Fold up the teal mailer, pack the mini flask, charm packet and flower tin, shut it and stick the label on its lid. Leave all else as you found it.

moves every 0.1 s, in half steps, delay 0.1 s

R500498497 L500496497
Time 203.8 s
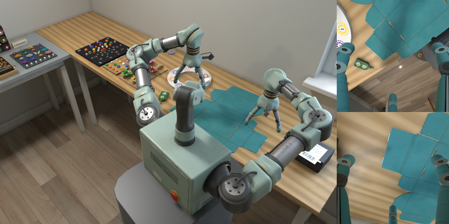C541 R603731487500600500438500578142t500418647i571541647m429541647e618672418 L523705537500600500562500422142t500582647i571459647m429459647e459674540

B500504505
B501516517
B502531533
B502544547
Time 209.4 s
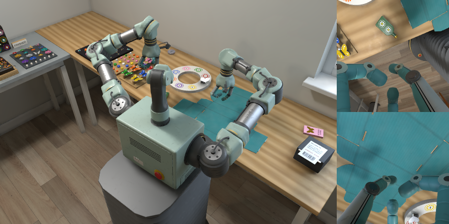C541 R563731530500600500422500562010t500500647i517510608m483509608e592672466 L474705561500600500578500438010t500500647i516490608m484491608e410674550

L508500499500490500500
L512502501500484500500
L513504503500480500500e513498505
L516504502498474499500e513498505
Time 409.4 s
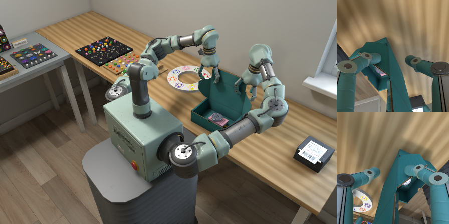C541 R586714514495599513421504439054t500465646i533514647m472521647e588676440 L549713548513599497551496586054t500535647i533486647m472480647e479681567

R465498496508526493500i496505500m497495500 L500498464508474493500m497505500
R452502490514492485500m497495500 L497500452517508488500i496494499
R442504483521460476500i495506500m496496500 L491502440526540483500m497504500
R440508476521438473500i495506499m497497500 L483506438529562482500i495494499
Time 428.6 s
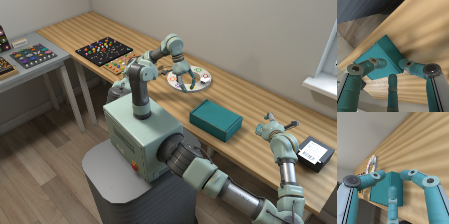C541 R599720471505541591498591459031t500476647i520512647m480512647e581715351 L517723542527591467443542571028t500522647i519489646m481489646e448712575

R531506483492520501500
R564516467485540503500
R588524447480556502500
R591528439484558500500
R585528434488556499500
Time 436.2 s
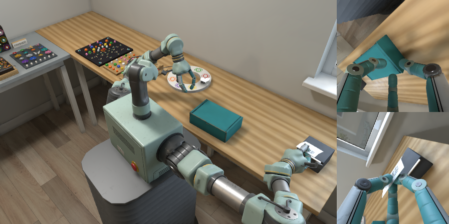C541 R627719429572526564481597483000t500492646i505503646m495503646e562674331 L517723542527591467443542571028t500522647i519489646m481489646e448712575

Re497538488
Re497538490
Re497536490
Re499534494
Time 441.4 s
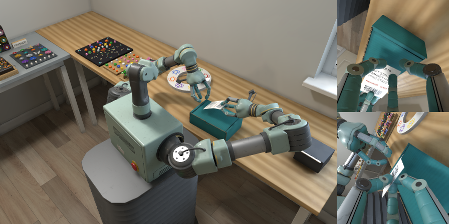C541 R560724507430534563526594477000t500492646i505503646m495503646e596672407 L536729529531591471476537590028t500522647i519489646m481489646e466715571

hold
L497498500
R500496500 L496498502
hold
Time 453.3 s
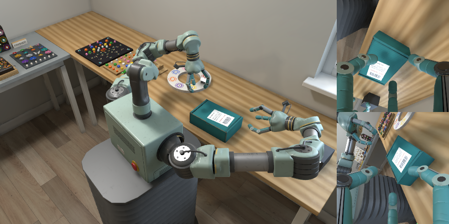C541 R589721481429534561526594478064t500460647i535520646m465520646e596680386 L527715538515598485471519594065t500540647i534480647m465479646e466689573

L455484538495500493500
L479492517
hold
hold
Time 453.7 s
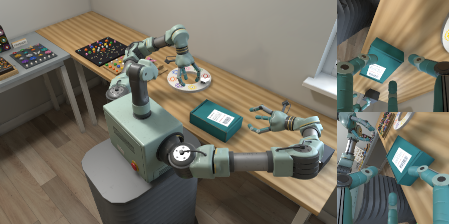C541 R589721481429534561526594478064t500460647i535520646m465520646e596680386 L520712545520596482472523593065t500540647i534480647m465480646e451690577

hold
hold
hold
hold
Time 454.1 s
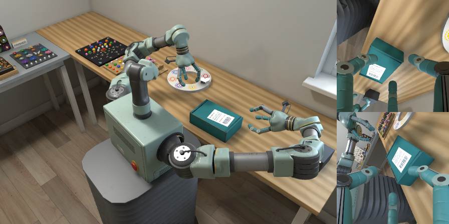C541 R589721481429534561526594478064t500460647i535520646m465520646e596680386 L520712545519597482472523593065t500540647i534480647m465480646e451690577

hold
hold
hold
hold
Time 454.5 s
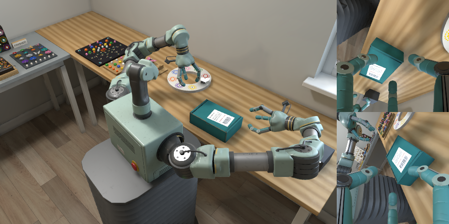C541 R589721481429534561526594478064t500460647i535520646m465520646e596680386 L520712545519597482472523593065t500540647i534480647m465480646e451690577

done
